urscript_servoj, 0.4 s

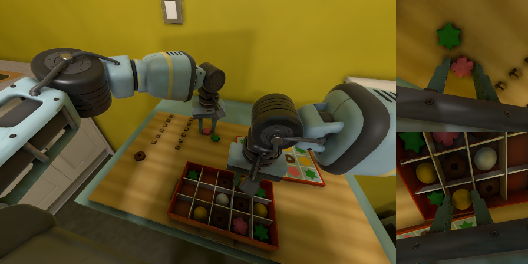R joints 130 23 -94 113 -83 86 -90, 423 -49 56, 0 0 -100, 0 100 0, 31. L joints 134 14 -111 66 108 -78 71, 627 98 30, 0 0 -100, -38 92 0, 39. Torso joints 325. Base. Head 15 44. Camera 219 22 409, 70 19 -69, 27 -96 0
servoj([2.2752, 0.4068, -1.6355, 1.9807, -1.4571, 1.5078, -1.5769]) # right
rq_move(184) # right
servoj([2.3337, 0.2428, -1.9331, 1.1493, 1.8789, -1.3673, 1.2320]) # left
rq_move(165) # left
set_torso([0.325])
set_base([0.000, 0.000, 0.0000])
set_head([0.2700, 0.7622])

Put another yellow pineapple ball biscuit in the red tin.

rq_move(172) # right
rq_move(179) # left
set_base([0.000, 0.000, -0.0001])
